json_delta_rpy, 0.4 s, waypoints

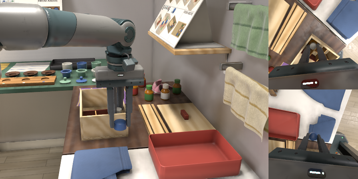R 571 -420 164, 0 0 -100, -100 1 0, 36. L 590 -194 104, 0 0 -100, -71 -70 0, 29. Base. Camera 476 -1122 532, 18 92 -35, 98 -19 0

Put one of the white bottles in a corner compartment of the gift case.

{"right": {"position": {"x": 0.0, "y": 0.1, "z": 0.0}, "rotation": {"roll": -0.1, "pitch": 0.0, "yaw": 0.0}, "grip": 0.24}, "left": {"position": {"x": 0.3, "y": 0.0, "z": -12.7}, "rotation": {"roll": -0.1, "pitch": 0.1, "yaw": 0.0}, "grip": 0.18}}
